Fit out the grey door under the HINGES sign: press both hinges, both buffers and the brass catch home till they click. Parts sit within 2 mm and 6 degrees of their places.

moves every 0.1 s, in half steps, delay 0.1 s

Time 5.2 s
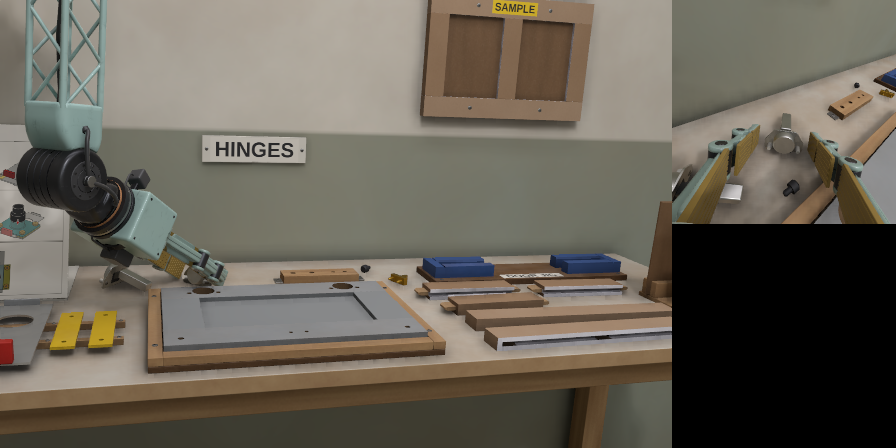C512 R446587538537557573589500455066e415421477

R500500500500500500460
R500500500500502500460
R500500500500500500490
R498500500500500500490
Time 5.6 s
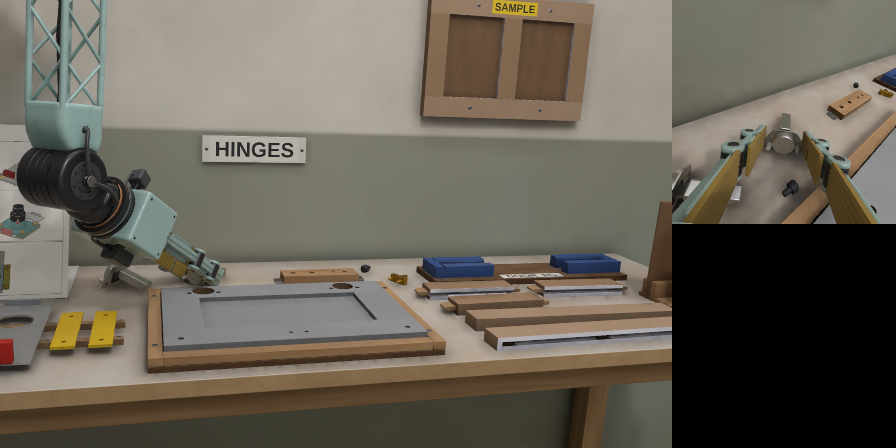C512 R446587538537557573589500455060e415421477

R500500500500500500490
hold
hold
hold
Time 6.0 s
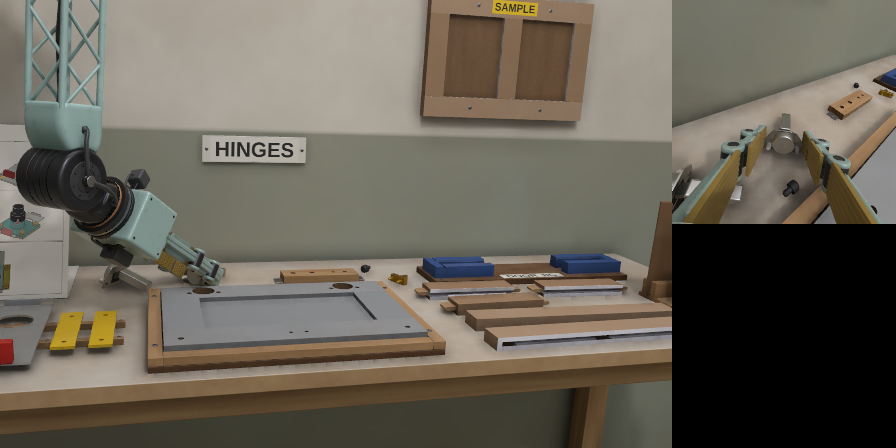C512 R446587538537557573589500455060e415421477

hold
R500486500
R500470500
R503452496500506500500
R508442487500514500500
